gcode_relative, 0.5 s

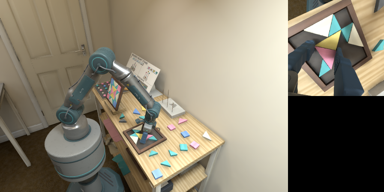R 290 -363 31, 5 28 -96, 92 35 16, 59. Base. Camera -342 -813 840, 68 49 -55, 58 -82 -1

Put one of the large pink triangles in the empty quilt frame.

G91 G1 X-0.3 Y-0.3 Z-0.2 A0.1 B0.0 C0.5 S68.6
